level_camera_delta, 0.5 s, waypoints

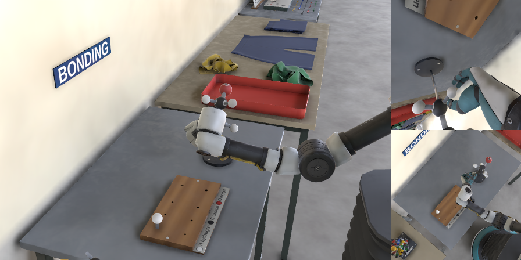R 55 686 1252, 29 23 93, -68 74 3, 39, tips 16 20 125, 25 75 126, 6 73 126, -10 41 58, -22 40 52. Base. Camera 823, 1 48 88, 100 -2 0

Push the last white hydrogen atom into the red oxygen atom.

R503500502500500499503t500498500i498500499m500502500r500499506l500499506 B500500499
